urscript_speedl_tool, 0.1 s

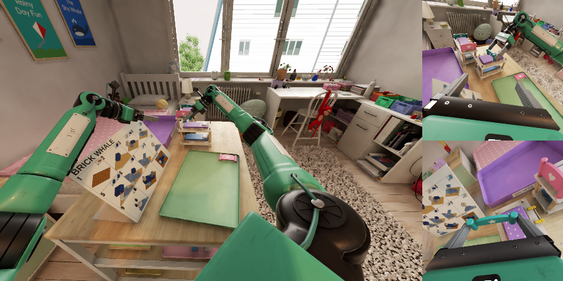R -136 361 799, -72 69 -7, 18 28 94, 107. L -286 262 598, 55 47 69, 79 -1 -62, 110. Base. Head -45 34. Camera 581, 0 55 83, 100 0 0

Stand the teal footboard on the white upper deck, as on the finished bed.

speedl(in_tool([0.033, 0.106, 0.150, -0.15, 0.37, -0.78]), a=5) # right
rq_move(29) # right
speedl(in_tool([0.000, 0.000, 0.000, 0.00, 0.00, 0.00]), a=5) # left
rq_move(0) # left
set_base([0.000, 0.000, 0.00])
set_head([0.00, 0.00])
